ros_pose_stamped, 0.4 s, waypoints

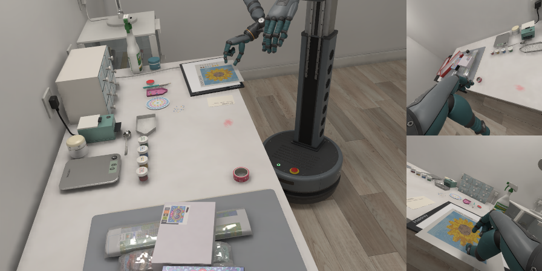R 240 -269 791, 47 -6 -88, 68 -62 40, 16, tips 15 24 124, 15 68 125, 6 43 74, -10 40 66, -22 39 60. L 528 109 1049, 0 0 -100, -100 0 0, 96, tips 15 12 123, 21 -106 124, 4 -106 125, -13 -107 122, -28 -104 102. Camera 1471 609 1459, -61 -54 -58, -61 78 -9
right_pose: {position: {x: 0.2401, y: -0.2691, z: 0.7913}, orientation: {x: 0.876, y: 0.417, z: 0.203, w: 0.131}}
right_gripper: {position: 0.0163}
right_thumb: {thumb_x: 0.0151, thumb_y: 0.0244, thumb_z: 0.1242}
right_index: {index_x: 0.0151, index_y: 0.0681, index_z: 0.1252}
right_middle: {middle_x: 0.0063, middle_y: 0.0433, middle_z: 0.0741}
right_ring: {ring_x: -0.0100, ring_y: 0.0401, ring_z: 0.0661}
right_little: {little_x: -0.0215, little_y: 0.0389, little_z: 0.0597}
left_pose: {position: {x: 0.5281, y: 0.1091, z: 1.0488}, orientation: {x: 0.708, y: -0.707, z: -0.001, w: 0.001}}
left_gripper: {position: 0.0960}
left_thumb: {thumb_x: 0.0151, thumb_y: 0.0120, thumb_z: 0.1231}
left_index: {index_x: 0.0211, index_y: -0.1057, index_z: 0.1242}
left_middle: {middle_x: 0.0040, middle_y: -0.1062, middle_z: 0.1253}
left_ring: {ring_x: -0.0125, ring_y: -0.1069, ring_z: 0.1215}
left_little: {little_x: -0.0281, little_y: -0.1044, little_z: 0.1022}

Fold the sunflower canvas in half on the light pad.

right_pose: {position: {x: 0.2135, y: -0.2475, z: 0.7899}, orientation: {x: 0.849, y: 0.382, z: 0.297, w: 0.210}}
right_gripper: {position: 0.0090}
right_thumb: {thumb_x: 0.0152, thumb_y: 0.0256, thumb_z: 0.1249}
right_index: {index_x: 0.0153, index_y: 0.0678, index_z: 0.1250}
right_middle: {middle_x: 0.0063, middle_y: 0.0433, middle_z: 0.0751}
right_ring: {ring_x: -0.0100, ring_y: 0.0401, ring_z: 0.0664}
right_little: {little_x: -0.0205, little_y: 0.0389, little_z: 0.0596}
left_pose: {position: {x: 0.5277, y: 0.1094, z: 1.0487}, orientation: {x: 0.708, y: -0.707, z: 0.000, w: 0.000}}
